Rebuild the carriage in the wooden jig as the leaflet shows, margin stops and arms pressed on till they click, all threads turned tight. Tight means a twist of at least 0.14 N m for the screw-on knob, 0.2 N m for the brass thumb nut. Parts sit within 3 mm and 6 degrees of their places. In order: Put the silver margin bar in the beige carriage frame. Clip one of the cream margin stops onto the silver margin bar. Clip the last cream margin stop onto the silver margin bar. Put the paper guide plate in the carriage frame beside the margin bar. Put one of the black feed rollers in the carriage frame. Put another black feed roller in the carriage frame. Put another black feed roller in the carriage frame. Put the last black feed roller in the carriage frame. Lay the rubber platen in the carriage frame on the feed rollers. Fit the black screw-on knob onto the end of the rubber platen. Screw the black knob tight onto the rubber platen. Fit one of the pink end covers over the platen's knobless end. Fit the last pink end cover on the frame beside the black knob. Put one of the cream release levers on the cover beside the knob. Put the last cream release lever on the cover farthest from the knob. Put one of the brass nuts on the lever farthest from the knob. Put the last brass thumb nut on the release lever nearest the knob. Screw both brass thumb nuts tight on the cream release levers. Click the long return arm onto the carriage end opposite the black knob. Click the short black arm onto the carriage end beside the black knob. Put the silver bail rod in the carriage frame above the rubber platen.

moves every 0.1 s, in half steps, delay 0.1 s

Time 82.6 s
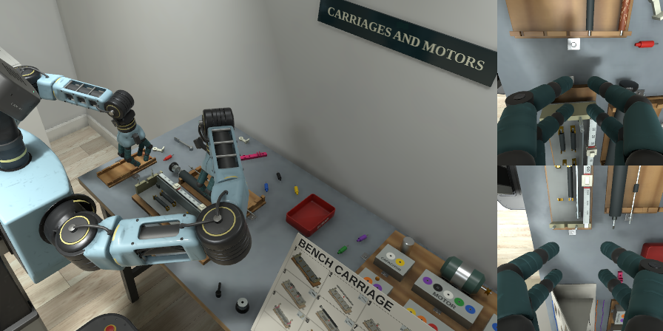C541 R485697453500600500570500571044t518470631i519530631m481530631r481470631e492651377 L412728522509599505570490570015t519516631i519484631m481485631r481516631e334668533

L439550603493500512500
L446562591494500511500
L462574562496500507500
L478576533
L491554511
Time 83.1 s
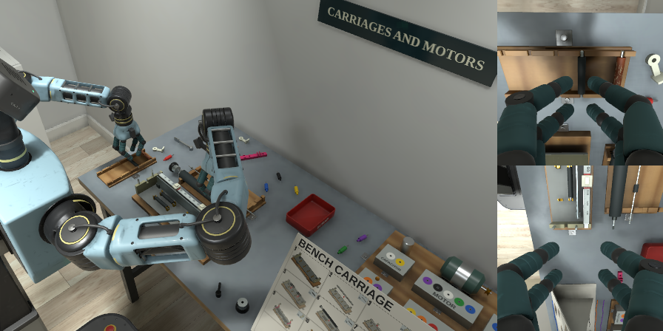C541 R485697454500600500570500571044t518470631i519530631m481530631r481470631e492651377 L401741541501600500570500571015t519516631i519484631m481485631r481516631e326671531

L499528502
hold
hold
hold
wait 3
L500498497
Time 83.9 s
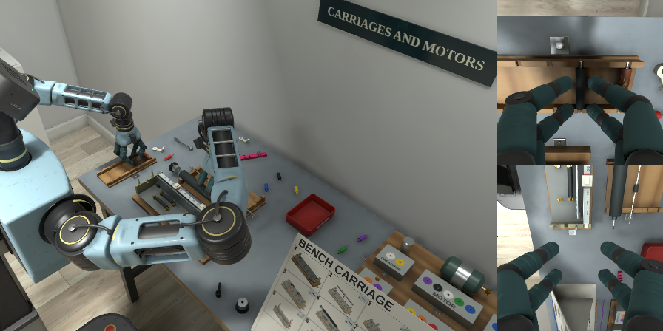C541 R485697453500600500570500571044t518470631i519530631m481530631r481470631e492651377 L401746542501600500570499571015t519516631i519484631m481485631r481516631e326673531

hold
hold
L500498497t500504500i500496500m500495500r500504500
hold
Li500496500r500504500
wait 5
R510500469 L497514500499500502500t500494500i500505500m500506500r500494500
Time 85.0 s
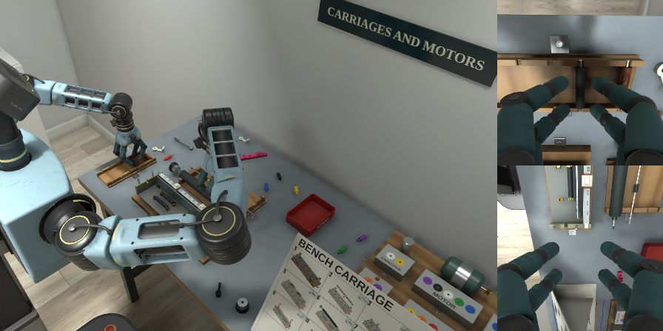C541 R485697453500600500570500571044t518470631i519530631m481530631r481470631e492651377 L401746542501600500570499571023t519520631i519480631m481480631r481520631e327673531

R522500438 L497528500e512502502
R536500405 L496530499t500494500r500494500
R544498386 L500518497t500494500i500505500m500506500r500494500
R547500376 L497508497t500494500i500505500m500506500r500494500
R548500372 Lt500499500m500506500r500494500
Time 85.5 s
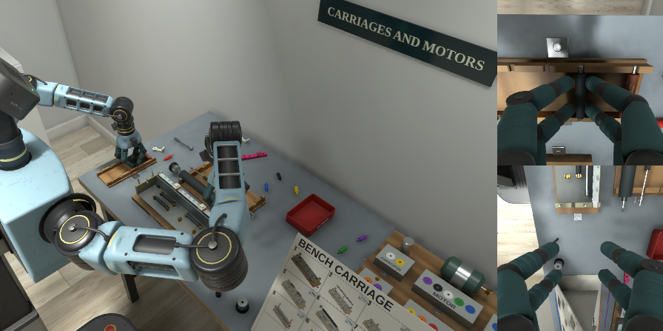C541 R492697439500600501570500571044t518470631i519530631m481530631r481470631e491653365 L401750542500600500570500571010t519512632i519486631m481487631r481513632e328673531

R548500372 Li500502500m500501499r500500499
R549500374 L498502499t500494497i500504498m500506497r500493497
R544500386 Lt500492497i500505498m500507497r500491496
R536500403
R522500435 Li500505498
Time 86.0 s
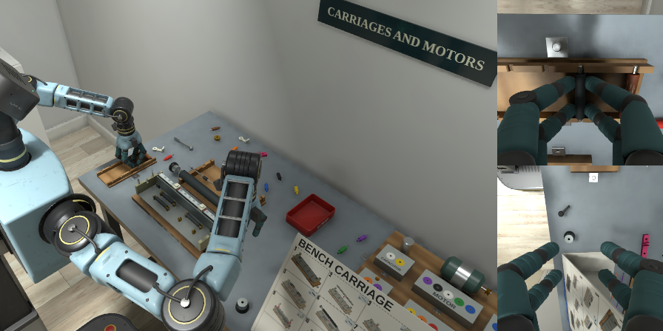C541 R503697411500600501570500571044t518470631i519530631m481530631r481470631e480661340 L401751542500600500570500571007t519512631i519488631m481488631r481512631e328674531

Lm500508497
hold
hold
L497498497
L497496497
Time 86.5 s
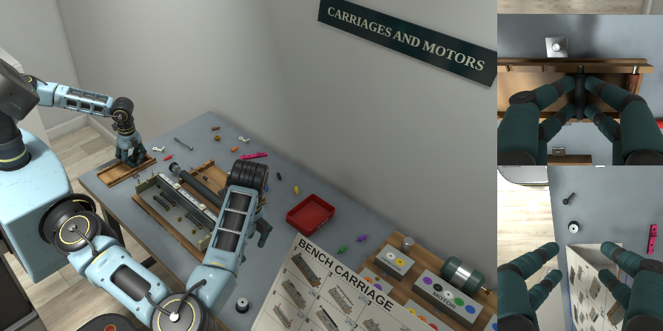C541 R504697407500600500570500571044t518470631i519530631m481530631r481470631e478662338 L401751542500600500570500571007t519511631i519488631m481488631r481512631e328674532

L497492497
L497490497
L498486499
L498482499
L498474499
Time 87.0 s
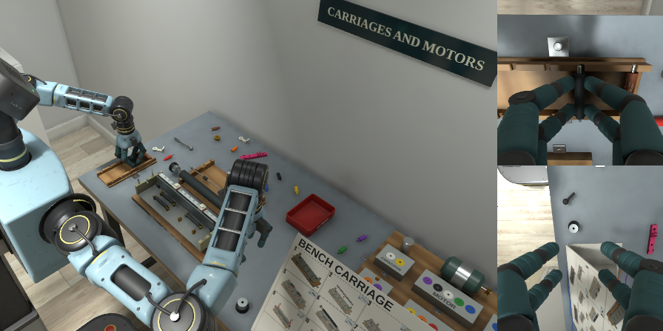C541 R504697407500600500570500571044t518470631i519530631m481530631r481470631e478662338 L401749542500600500570500571008t519511631i519487631m481488631r481512631e327673531

L500464497
L510448485
L524434471
L543424447
L560422430
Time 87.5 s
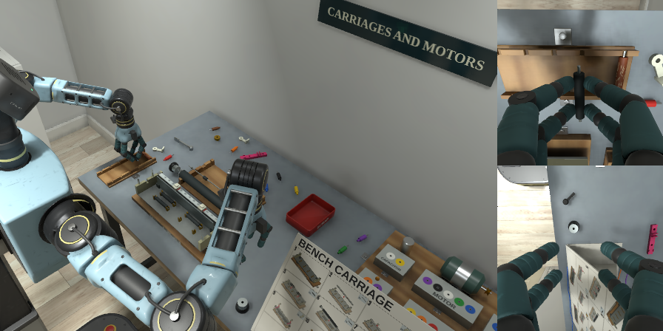C541 R504697407500600500570500571044t518470631i519530631m481530631r481470631e478662338 L403740539500600500570500571008t519511631i519487631m481488631r481512631e327671532

L570422418
L574424413
L572424412
L571426413e588470500
L563432420
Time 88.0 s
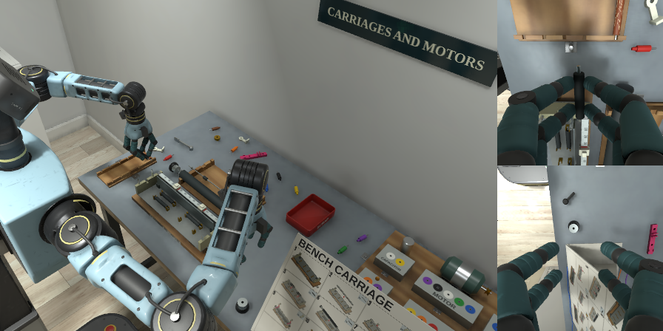C541 R504697407500600500570500571044t518470631i519530631m481530631r481470631e478662338 L418724522500600500570500571007t519511631i519487631m481488631r481512631e340668533

L553444432t500495498i500507497
L534464455
L516482477
hold
hold
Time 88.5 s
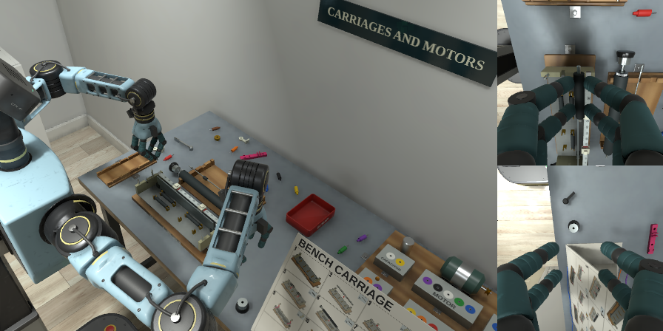C541 R504697407500600500570500571044t518470631i519530631m481530631r481470631e478662338 L427715511500600500570500571007t519511631i519487631m481488631r481512631e353663532

hold
hold
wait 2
L496500502
hold
hold
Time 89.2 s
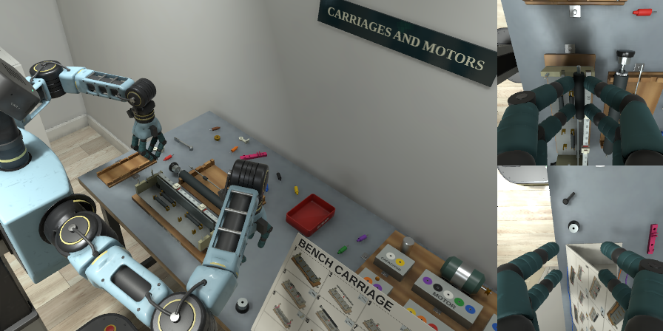C541 R504697407500600500570500571044t518470631i519530631m481530631r481470631e478662338 L427715511500600500570500571007t519511631i519487631m481488631r481512631e353663532

hold
B500499500
B499492500
B496479500
B494464500
B492453499
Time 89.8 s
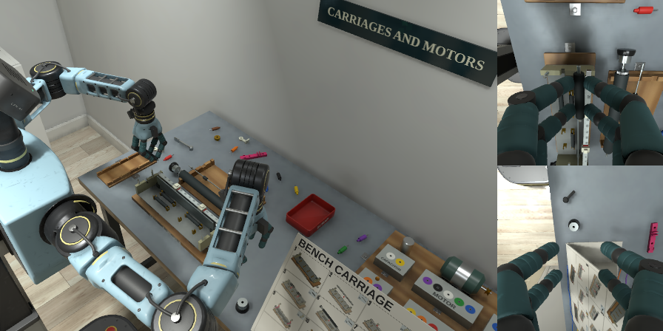C541 R505697406500600500570500571044t518470631i519530631m481530631r481470631e480662335 L428715510500600499570500571007t519511631i519487631m481488631r481512631e355663530

B491446499
B490444499
B491448500
R495496503 B493458499
B495471499
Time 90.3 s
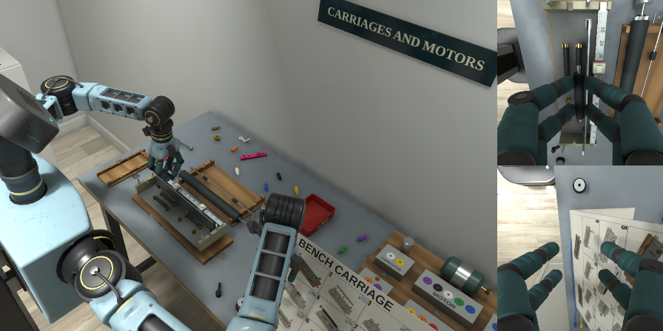C541 R522697382499600500571500571044t518470631i519530631m481530631r481470631e495662314 L445714486500600500570500571007t519511631i519487631m481488631r481512631e371663508

B497485500
hold
hold
hold
hold
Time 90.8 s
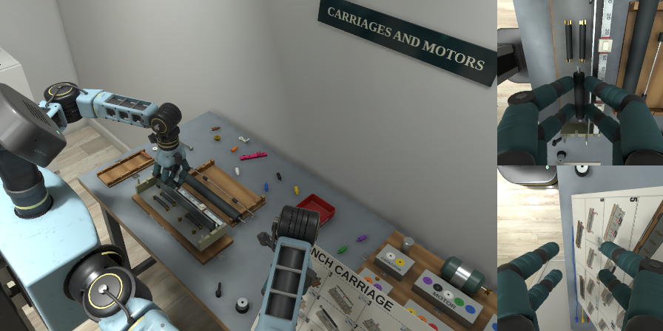C541 R526697377500600500571500571044t518470631i519530631m481530631r481470631e500662307 L449715481500600500571500571007t519511631i519487631m481488631r481512631e375663502

hold
hold
hold
hold
L505516484504500495500
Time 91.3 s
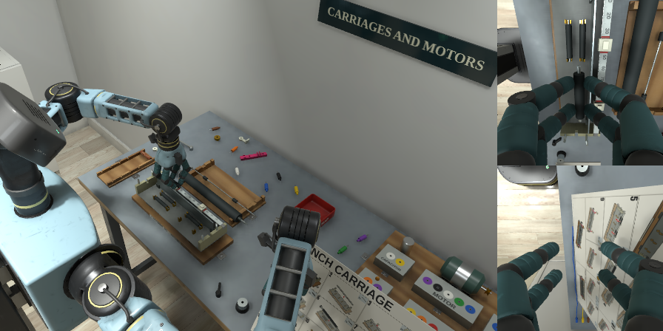C541 R526697376500600500571500571044t518470631i519530631m481530631r481470631e500662307 L449715480500600500571500571007t519511631i519487631m481488631r481512631e376663502

L516534464510500490500
L526554443517500483500
L532566433523500478500
L534574427526500472500
L533578428526500472500
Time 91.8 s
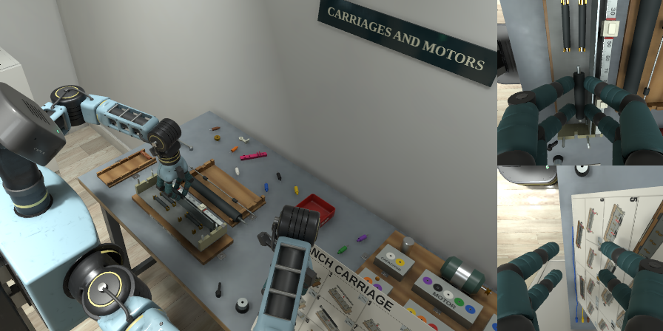C541 R526697376500600500571500571044t518470631i519530631m481530631r481470631e500662307 L454724472509599510570487570007t519511631i519487631m481488631r481512631e382667500

L524576442521500478500
L514570460513500485500
L506548479508500491500
hold
hold
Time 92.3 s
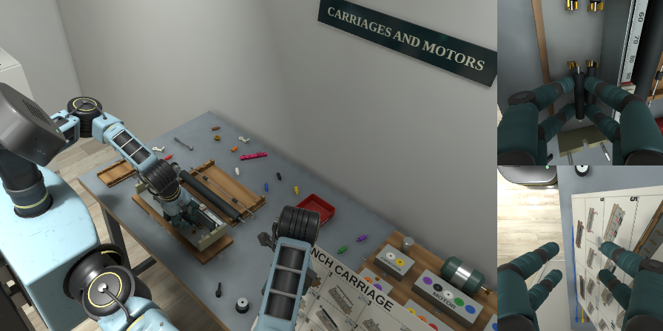C541 R526697376500600500571500571044t518470631i519530631m481530631r481470631e500662307 L459737463521595522567470568007t519511631i519487631m481488631r481512631e388673498

hold
hold
L498502499498502499500
L498506499497504497500
L497510500497508497500
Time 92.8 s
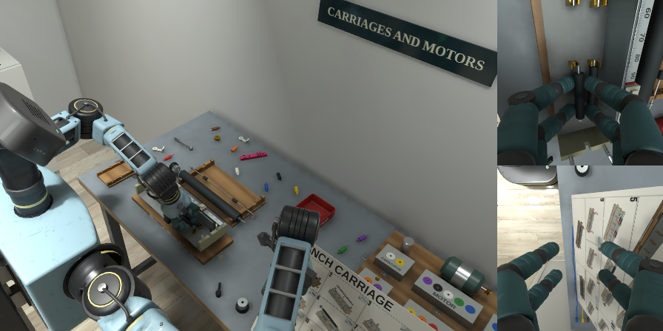C541 R526697376500600500571500571044t518470631i519530631m481530631r481470631e500662307 L459739462523595521567469567007t519511631i519487631m481488631r481512631e388673498

L497512500497506497500
L497512500
L497512500
L496512499
L496510499
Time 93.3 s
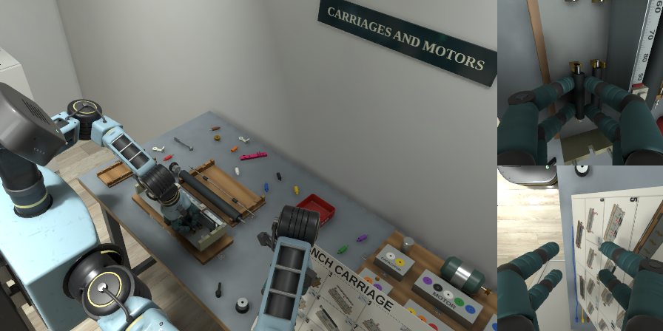C541 R526697376500600500571500571044t518470631i519530631m481530631r481470631e500662307 L459741462524595519569469566007t519511631i519487631m481488631r481512631e387675498

L496510499
L497510500
L497510500
L497498500
hold
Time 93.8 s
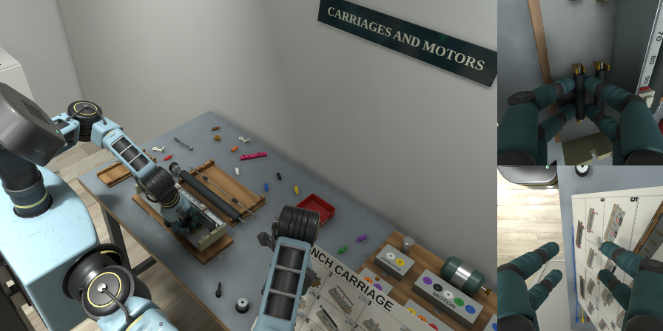C541 R526697376500600500571500571044t518470631i519530631m481530631r481470631e500662307 L459743462524595520569469566007t519511631i519488630m481489631r481512632e387676498

hold
hold
hold
hold
Lt500496499i500506498m500507497r500493497
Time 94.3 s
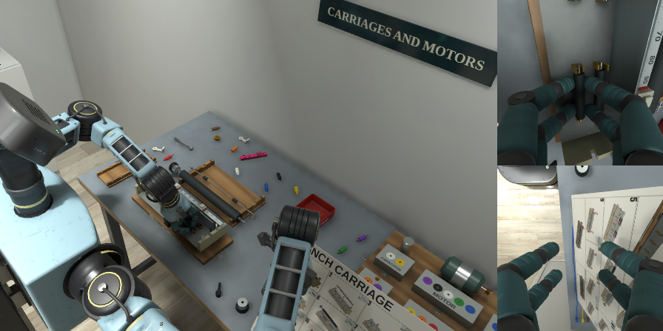C541 R526697376500600500571500571044t518470631i519530631m481530631r481470631e500662307 L459742462524595519569469566007t519511631i519487630m481489631r481512631e386675498

L498498499t500498499i500502499m500503499r500497499
Lt500501500i500499500m500499500r500501500
L497494497t500503500i500497500m500497500r500503500
L493482496t500503500i500497500m500497500r500503500
L490466497
L493444505t500502500i500501500
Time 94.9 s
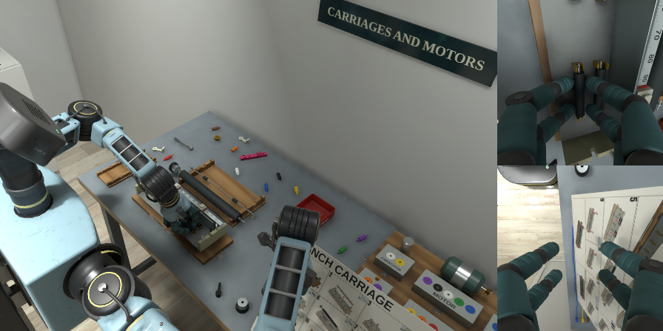C541 R526697376500600500571500571044t518470631i519530631m481530631r481470631e500662307 L459741462524595519569469566013t519514631i519484630m481485631r481515632e386674498

L502430523499500502500
L519432556497500503500i500501501
L532444588496498507500
L544456611496496507500
L548464619496496507500
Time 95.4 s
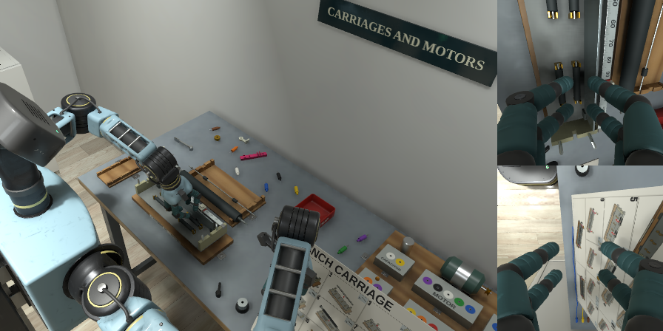C541 R526697376500600500571500571044t518470631i519530631m481530631r481470631e500662307 L461729469522596518569471566014t519515631i519485631m481485631r481516632e384669499

L548474622496496507500
L548488619495498506500
L539526601496498505500
L529564578497498503500
L515588545500498503500
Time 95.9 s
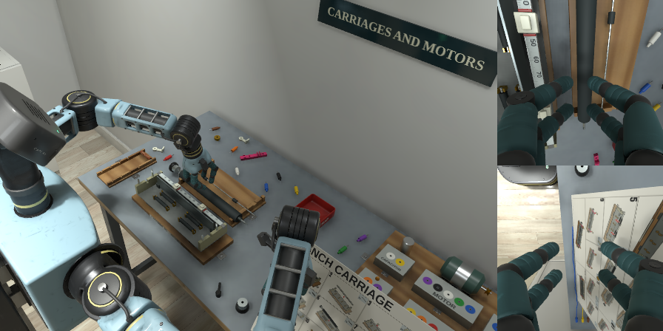C541 R526697376500600500571500571044t518470631i519530631m481530631r481470631e500662307 L471725493516598515569478569015t519516631i519485631m481485631r481516632e387668499

L505590522
L499564504
hold
hold
hold
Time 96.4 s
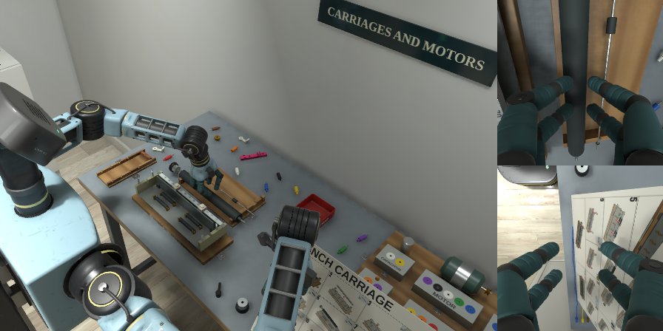C541 R526697376500600500571500571044t518470631i519530631m481530631r481470631e500662307 L473740499514598514569480570014t519516631i519485631m481485631r481516632e390674497

hold
L497500500t500505500i500495500m500495500r500505500
Lt500515500i500485500m500485500r500514500
hold
Lr500510499
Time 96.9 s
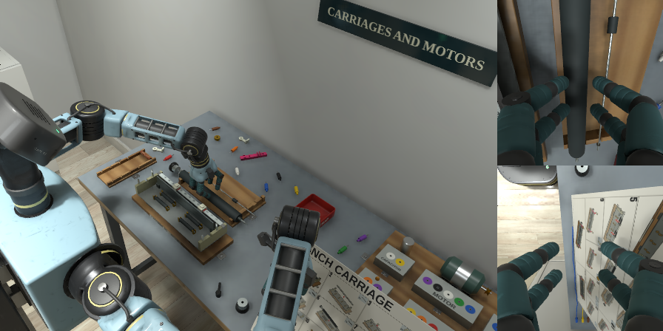C541 R526697376500600500571500571044t518470631i519530631m481530631r481470631e500662307 L473741499515598515569479569037t519527632i519474632m481474632r481526632e390674497

hold
hold
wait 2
L497512500
L496526502
L496534502
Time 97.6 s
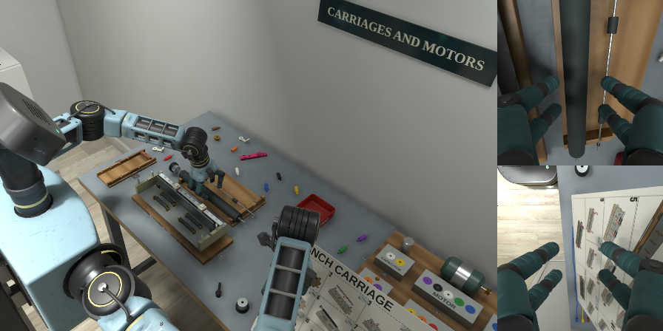C541 R526697376500600500571500571044t518470631i519530631m481530631r481470631e500662307 L473742499515598515569479569044t519530631i519470631m481470631r481530631e390675496

L496530499e505506497
L496522499
L497514500
hold
L497502500
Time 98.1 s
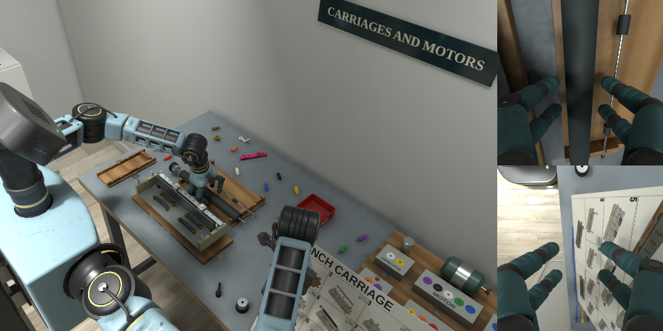C541 R526697376500600500571500571044t518470631i519530631m481530631r481470631e500662307 L473747499514598515569479569044t519530631i519470631m481470631r481530631e390676496

hold
hold
Lt500494500i500506500m500506500r500495501
hold
Lt500494500r500495500
Lt500494500i500506500m500506500r500494500
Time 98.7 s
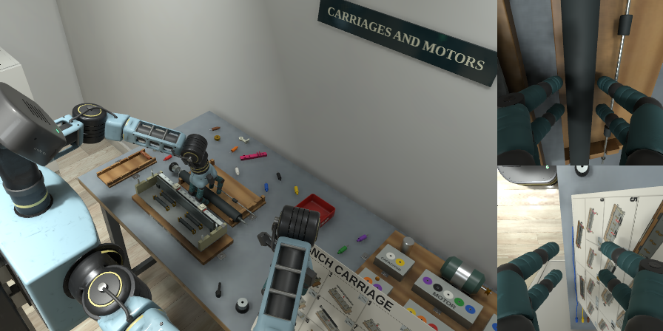C541 R526697376500600500571500571044t518470631i519530631m481530631r481470631e500662307 L473747499515598515569479569035t519526632i519474632m481474631r481527632e390676496

Lt500494500i500506500m500506500r500494500
Lt500494500i500506500m500506500r500494500
Lt500498499i500503499m500502499r500498499
Lt500492497i500512496m500512496r500490496
Lt500487495i500521492m500521492r500481493
Lt500483493i500526489m500526489r500476490
